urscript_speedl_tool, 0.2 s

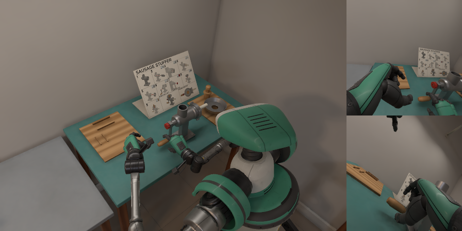R 10 998 901, -45 61 65, -41 -79 46, 38, tips 15 8 124, 15 78 125, 7 44 72, -10 39 63, -21 39 57. L -94 851 776, 41 60 68, 74 22 -64, 31, tips 15 -15 124, 15 -78 125, 6 -44 74, -10 -40 66, -21 -39 59. Base. Camera 1070, 3 67 74, 100 -4 0

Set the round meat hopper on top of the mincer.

speedl(in_tool([0.042, 0.080, -0.136, 0.10, 0.28, -0.33]), a=5) # right
rq_move(167) # right
set_thumb([0.003, 0.008, -0.001]) # right
set_index([0.000, 0.006, 0.000]) # right
set_middle([0.000, 0.000, 0.000]) # right
set_ring([0.000, 0.000, 0.000]) # right
set_little([0.000, -0.001, 0.005]) # right
speedl(in_tool([-0.020, 0.009, -0.063, 0.01, -0.10, -0.09]), a=5) # left
rq_move(173) # left
set_thumb([0.000, 0.000, 0.000]) # left
set_index([0.000, 0.000, 0.000]) # left
set_middle([0.000, 0.000, 0.000]) # left
set_ring([0.000, 0.000, 0.000]) # left
set_little([0.000, 0.000, 0.000]) # left
set_base([0.000, 0.000, 0.00])
